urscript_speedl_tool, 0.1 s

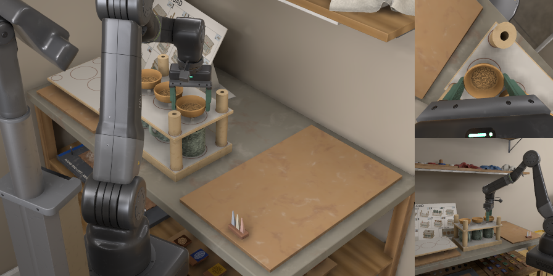R -41 957 1489, 0 100 0, -100 0 7, 84. Base. Camera 1142, 0 58 81, 100 -1 0

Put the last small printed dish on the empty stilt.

speedl(in_tool([0.000, 0.000, 0.000, 0.00, 0.00, 0.00]), a=5)
rq_move(26)
set_base([0.000, 0.000, 0.00])
